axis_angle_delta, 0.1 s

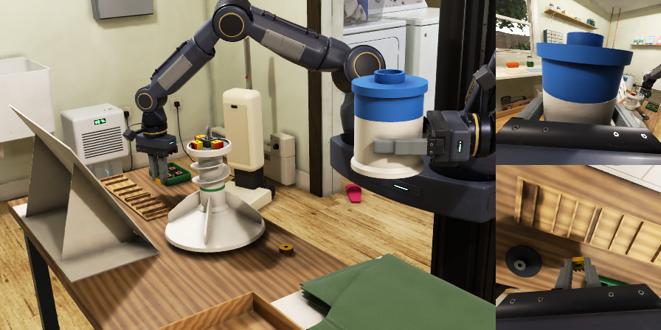R 480 -537 794, 0 0 -100, 38 -92 0, 19. L 461 268 1091, 73 -68 0, -68 -73 0, 98. Base. Camera 1086 877 1356, -50 -80 -34, -83 55 -5

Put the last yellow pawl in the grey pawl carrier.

right position: 0.1 3.0 4.8; rotation: 0.02 0.00 -1.00 1.7; gripper: 0.0
left position: 0.0 0.0 0.0; rotation: -1.00 -0.06 -0.03 0.1; gripper: 8.8
base: 0.0 0.0 0.0
